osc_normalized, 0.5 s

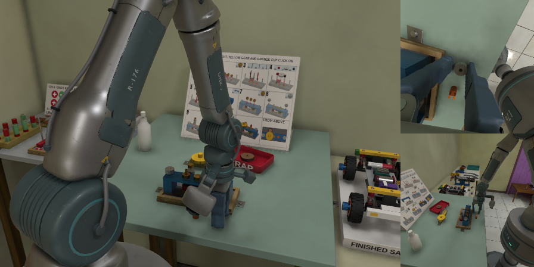R 318 -258 12, 0 0 -100, -93 36 -1, 31. Base. Camera -412 -162 579, 91 -6 -40, -7 -100 0

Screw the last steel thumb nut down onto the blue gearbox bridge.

[0.008, 0.001, -0.005, -0.006, -0.006, 0.000, 0.52, 0.000, 0.000, 0.000]
